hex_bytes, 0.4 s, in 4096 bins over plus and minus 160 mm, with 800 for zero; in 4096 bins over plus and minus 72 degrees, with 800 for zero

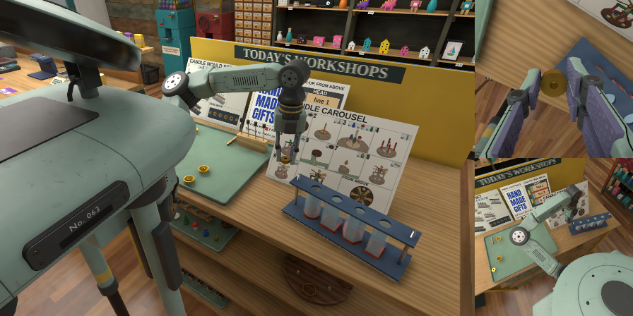R 139 467 697, -1 100 0, 100 1 -9, 28. Base. Camera 652, -1 56 83, 100 2 0

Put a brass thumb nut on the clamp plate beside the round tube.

6FF9C28AE7FF8067F0D96800800800
